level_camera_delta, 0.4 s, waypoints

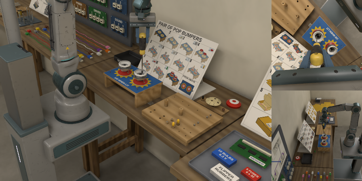R 37 552 1312, 2 100 5, -100 2 1, 31. Base. Camera 821, 1 53 85, 100 -1 0

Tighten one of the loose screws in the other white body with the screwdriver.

R501499499500395499491 B500500500
